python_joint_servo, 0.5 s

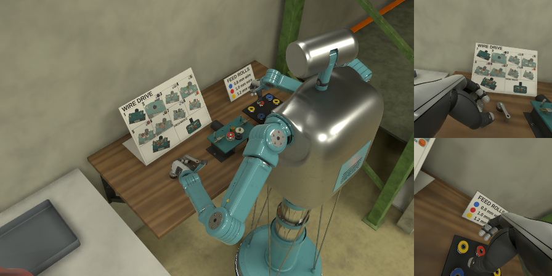R joints 20 23 -28 103 -1 -85 54, 482 -240 115, -1 0 -100, 91 -42 -1, 50, tips 15 14 125, 24 79 125, 6 79 126. L joints -40 59 7 119 58 -13 52, 350 315 157, 26 -70 -67, -94 -35 0, 22, tips 15 -29 125, 24 -66 126, 6 -65 126. Torso joints 468. Base. Camera -483 970 1461, 50 -46 -73, -67 -74 0
right.servo_j([0.344, 0.398, -0.495, 1.791, -0.016, -1.487, 0.938])
right.gripper.move(0.050)
right.move_thumb(0.015, 0.014, 0.125)
right.move_index(0.024, 0.079, 0.125)
right.move_middle(0.006, 0.079, 0.126)
left.servo_j([-0.693, 1.029, 0.121, 2.069, 1.015, -0.232, 0.902])
left.gripper.move(0.022)
left.move_thumb(0.015, -0.029, 0.125)
left.move_index(0.024, -0.066, 0.126)
left.move_middle(0.006, -0.065, 0.126)
torso.move(0.468)
base.move(0.000, 0.000, 0.000)

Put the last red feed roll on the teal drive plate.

right.servo_j([0.347, 0.454, -0.431, 1.560, 0.016, -1.281, 0.961])
right.move_middle(0.006, 0.079, 0.125)
left.servo_j([-0.693, 1.031, 0.120, 2.068, 1.016, -0.231, 0.902])
left.move_thumb(0.015, -0.029, 0.124)
